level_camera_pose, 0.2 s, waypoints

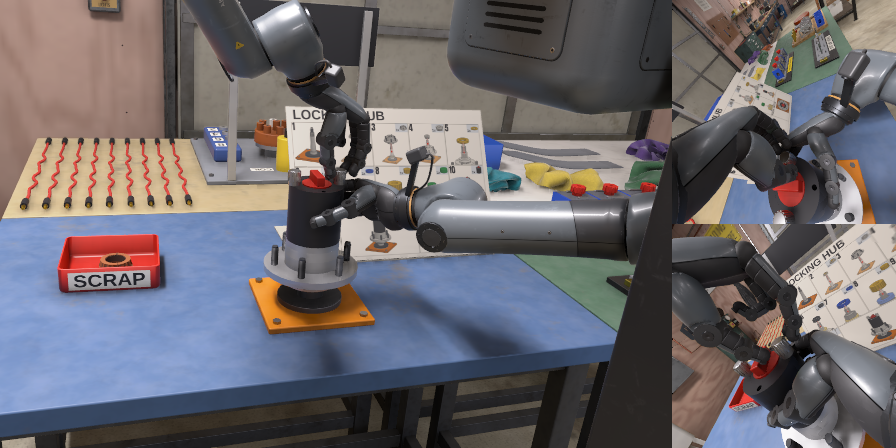R -4 336 930, -95 29 -12, -11 5 99, 76, tips 10 1 123, 28 93 125, 6 95 125, -17 96 121. L 29 271 939, 0 100 -1, -71 -1 -71, 25, tips 17 -26 123, 25 -67 124, 6 -67 124, -13 -40 67. Base. Camera 505, 3 36 93, 100 -8 0
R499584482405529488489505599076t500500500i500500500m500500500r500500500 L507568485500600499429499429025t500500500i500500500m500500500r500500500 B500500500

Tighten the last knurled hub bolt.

R499584483405529488489506599062t508542496i500476499m498486499r500494500 L509567485500600500459500409025t500501500m500499500r500500499
